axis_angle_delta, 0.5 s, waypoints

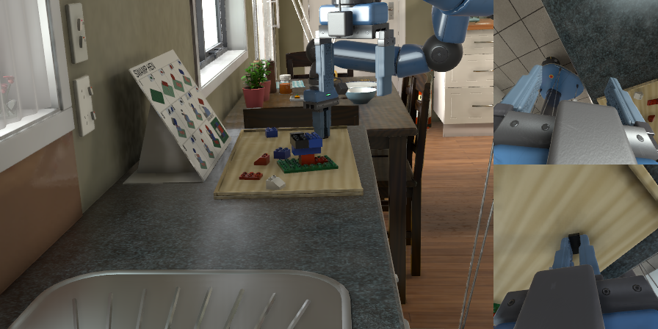R 326 -497 923, 0 0 -100, -94 -33 0, 15. L 687 222 1175, 0 0 -100, 41 -91 0, 94. Base. Camera 1273 1124 1342, -39 -88 -26, -91 42 -6

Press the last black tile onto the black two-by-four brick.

right position: 3.5 4.3 3.8; rotation: -0.02 -0.01 1.00 6.7; gripper: 0.0
base: 0.0 0.0 0.0
